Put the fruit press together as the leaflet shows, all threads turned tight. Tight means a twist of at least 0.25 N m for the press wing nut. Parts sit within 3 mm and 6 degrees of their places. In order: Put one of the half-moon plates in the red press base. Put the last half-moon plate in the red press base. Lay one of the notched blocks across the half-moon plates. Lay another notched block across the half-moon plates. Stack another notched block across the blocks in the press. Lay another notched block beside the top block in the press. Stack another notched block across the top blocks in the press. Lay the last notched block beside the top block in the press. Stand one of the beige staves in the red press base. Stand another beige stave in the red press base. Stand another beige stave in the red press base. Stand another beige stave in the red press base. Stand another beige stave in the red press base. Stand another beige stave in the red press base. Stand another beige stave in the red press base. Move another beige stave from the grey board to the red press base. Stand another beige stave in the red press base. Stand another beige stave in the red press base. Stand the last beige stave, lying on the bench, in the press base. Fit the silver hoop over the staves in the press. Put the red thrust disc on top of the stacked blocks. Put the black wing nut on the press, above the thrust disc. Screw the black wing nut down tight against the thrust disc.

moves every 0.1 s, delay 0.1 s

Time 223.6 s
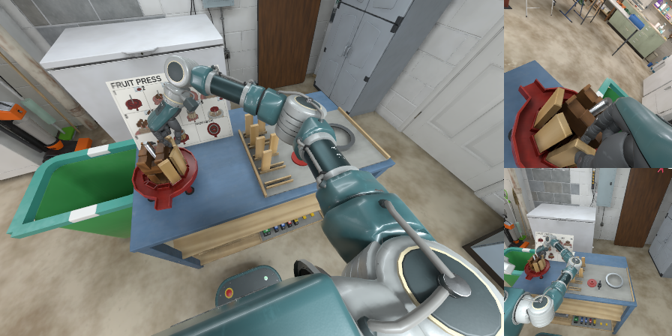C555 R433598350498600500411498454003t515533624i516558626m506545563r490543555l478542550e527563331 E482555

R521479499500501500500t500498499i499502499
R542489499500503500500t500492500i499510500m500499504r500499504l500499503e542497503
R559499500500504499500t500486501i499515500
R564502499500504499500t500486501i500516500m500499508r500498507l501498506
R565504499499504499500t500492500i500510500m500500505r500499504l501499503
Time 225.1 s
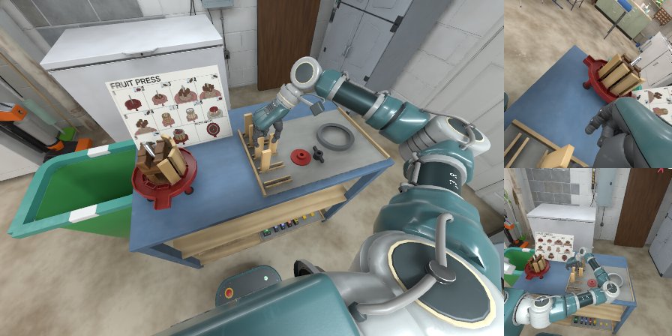C554 R511600350500600500405500470027t515518624i515576625m506543574r490541566l479539559e593561309 E482555

hold
R499500498500500500500
hold
R500500499
R500507499
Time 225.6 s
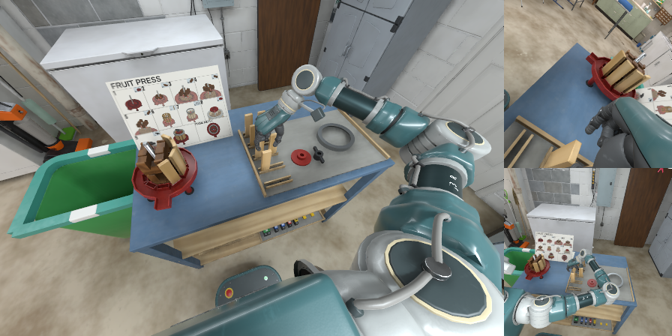C555 R512603349500600500405500470027t515518624i515576625m506543574r490541566l479539559e595562308 E482555

R500515499
R500519498500501500500
R500518498
R500511498
R499504499
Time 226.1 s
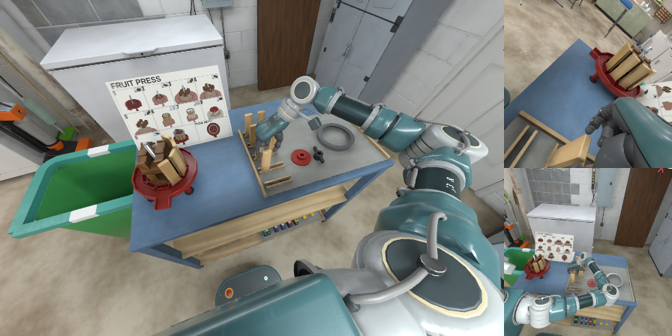C555 R513611349500600500404500471027t515518624i515576625m506543574r490541566l479539559e595565307 E482555

hold
Rt500502500i500497500
Rt500505500i500495500
Ri500495500
Ri500495500
Rt500503500i500495500
